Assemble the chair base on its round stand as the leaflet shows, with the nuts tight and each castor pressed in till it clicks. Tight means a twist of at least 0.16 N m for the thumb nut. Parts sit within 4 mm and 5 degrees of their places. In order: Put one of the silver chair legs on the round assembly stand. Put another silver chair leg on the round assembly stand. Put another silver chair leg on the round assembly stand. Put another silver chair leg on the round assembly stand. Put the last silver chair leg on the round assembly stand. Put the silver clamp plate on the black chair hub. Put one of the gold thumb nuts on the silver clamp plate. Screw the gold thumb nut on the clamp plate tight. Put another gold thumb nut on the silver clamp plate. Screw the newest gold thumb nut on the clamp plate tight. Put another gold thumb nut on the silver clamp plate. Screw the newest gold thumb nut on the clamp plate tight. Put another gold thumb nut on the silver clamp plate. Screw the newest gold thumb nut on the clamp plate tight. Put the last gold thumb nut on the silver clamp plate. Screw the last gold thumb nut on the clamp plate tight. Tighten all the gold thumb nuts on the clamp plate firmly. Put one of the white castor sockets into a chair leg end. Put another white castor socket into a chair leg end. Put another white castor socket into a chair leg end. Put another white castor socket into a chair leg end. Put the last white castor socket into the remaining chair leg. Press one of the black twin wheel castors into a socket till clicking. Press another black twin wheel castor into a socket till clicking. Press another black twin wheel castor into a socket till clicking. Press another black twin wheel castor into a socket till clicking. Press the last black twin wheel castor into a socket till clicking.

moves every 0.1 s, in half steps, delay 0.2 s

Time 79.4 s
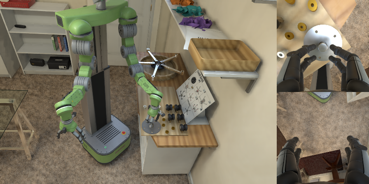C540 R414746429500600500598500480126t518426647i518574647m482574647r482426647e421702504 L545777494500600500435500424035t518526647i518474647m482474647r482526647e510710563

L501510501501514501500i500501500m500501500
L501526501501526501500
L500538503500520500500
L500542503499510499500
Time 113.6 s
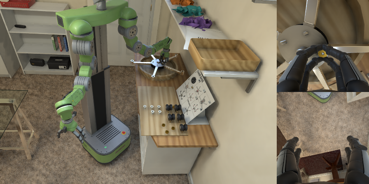C540 R415746430500600500598500480126t518426647i518574647m482574647r482426647e421702504 L587771690500600500565500424000t519502645i518495645m482497645r482503646e530708638

L497498497500562500500
L497498497500522500500
hold
hold
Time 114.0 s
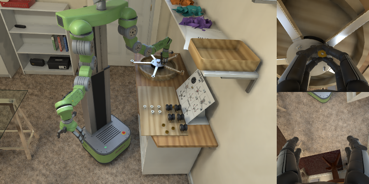C540 R414746430500600500598500480126t518426647i518574647m482574647r482426647e421702504 L587771690500600500522500403000t519502645i518495645m482496645r482502646e530707638

L497498497500508500500t499496498i500510496m500509496r500490495
L497496497500512500500t499501499i500503498m500503498r500498498
L499494499500502500500t500507501i500495500m500495500r500507500
L499492499500482500500t500510502i500493501m500492501r500510501
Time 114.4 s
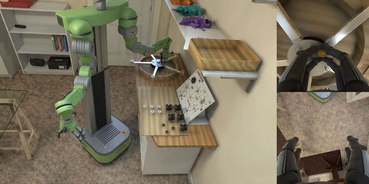C540 R414746430500600500598500480126t518426647i518574647m482574647r482426647e421702504 L587771690500600500517500401000t519502645i518495646m482496645r482502646e530707638

L497492497500442500500t500510502i500492502m500491502r500511502
L497496500500404500500t500505501i500494502m500493502
L497498500500388500500t500501500i500495501m500497501r500502501
L496498501500384500500m500501500
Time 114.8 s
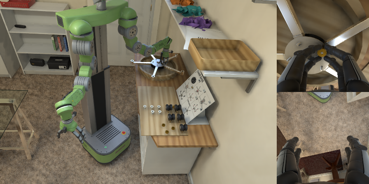C540 R414746430500600500598500480126t518426647i518574647m482574647r482426647e421702504 L587770690500600500554500416008t519513647i518489646m482487647r482513647e530707638

L497498500500384500500r500499500
L497498500500386500500i500501500
L497498500500386500500i500503500
L499498501500386500500
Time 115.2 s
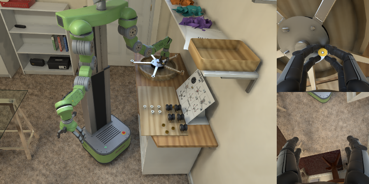C540 R414746430500600500598500480126t518426647i518574647m482574647r482426647e421702504 L586770690500600500600500498011t519513647i518486647m482488647r482513647e530708638

L499500499500386500500
L499498499501386501500
L497498500501386501500
L497498500500386500500
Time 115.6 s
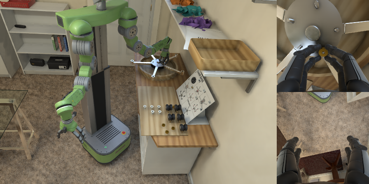C540 R414746430500600500598500480126t518426647i518574647m482574647r482426647e421702504 L587770690500600500566500575009t519513647i518488647m482488647r482513647e530709638

L497498500500386500500
L499498501500386500500
L500498500500386500500
L499498499500386500500
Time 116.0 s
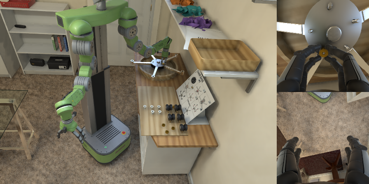C540 R414746430500600500598500480126t518426647i518574647m482574647r482426647e421702504 L587770690500600500486500599008t519512647i518488647m482488647r482513647e530710638

L497498500500386500500
L497500500500386500500
L497500500500386500500
L497496500500386500500
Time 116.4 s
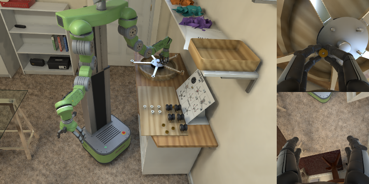C540 R414746430500600500598500480126t518426647i518574647m482574647r482426647e421702504 L586770690500600500422500563008t519512647i518488647m482488647r482513647e530710638

L497498500500386500500
L499498499500386500500
L499498499500386500500
L497500500500386500500
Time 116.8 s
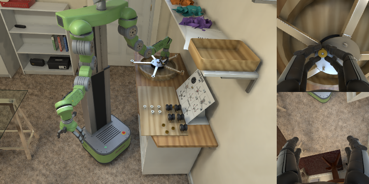C540 R414746430500600500598500480126t518426647i518574647m482574647r482426647e421702504 L587770690500600500402500481008t519512647i518488647m482488647r482513647e530710638

L497498500500386500500
L497496500501394499500
L497498500501434499500m500501499
L499500499500476500500
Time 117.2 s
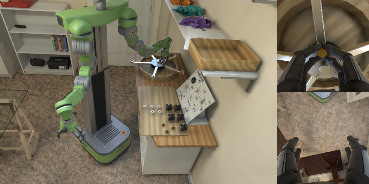C540 R414746430500600500598500480126t518426647i518574647m482574647r482426647e421702504 L586770690500600500454500411008t519512647i518488647m482488647r482513647e530711638

hold
hold
L497502500500494500500t500497500i500504500m500502501r500496500
L497506503500486500500t500495500i500506500m500504501r500494500
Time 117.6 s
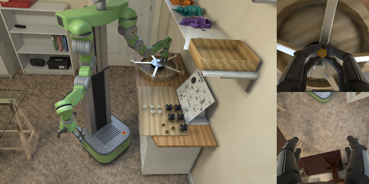C540 R414746430500600500598500480126t518426647i518574647m482574647r482426647e421702504 L587770690500600500458500409008t519512647i518488647m482488646r482513647e530711638

L497504503500484500500t500495500i500506499r500494499
L497500500500488500500t500495500i500505500m500506500r500494500
L496498499500490500500t500498499i500505498m500505498r500496498
Lt500495497i500510496m500509496r500491496
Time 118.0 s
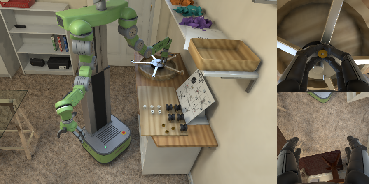C540 R414746430500600500598500480126t518426647i518574647m482574647r482426647e421702504 L587771690500600500467500406000t519507647i518493647m482492647r482507647e530710638

L499500499500510500500t500494497i500511495m500510495r500490495
L499498499500530500500t500493497i500512494m500511494r500490495
L497498500500566500500t500495497i500510495m500509495r500491496
L497498500499598499500t500496498m500509496
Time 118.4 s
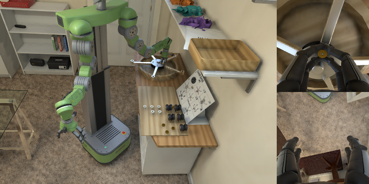C540 R415746430500600500598500480126t518426647i518574647m482574647r482426647e421702504 L586771690499600500460500408000t519505645i518496646m482493646r482505646e530711638

L497496500499612499500t499496498i500509496m500511495r500489495
L497496500500614500500t499495498i500510495m500512495r500488495
L499498499501614499500t500494498i500512495m500513494r500487494
L499498499500614500500
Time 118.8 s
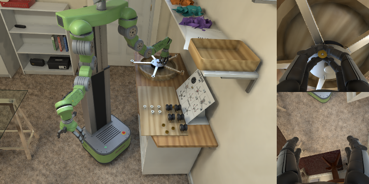C540 R415746430500600500598500480126t518426647i518574647m482574647r482426647e421702504 L586771690500600500407499464000t519504645i518497646m482494646r482505646e530710638

L499496499500616500500t500494497
L497496497500616500500i500513494m500511495r500489495
L497498497500614500500t499493497
L497498497500614500500
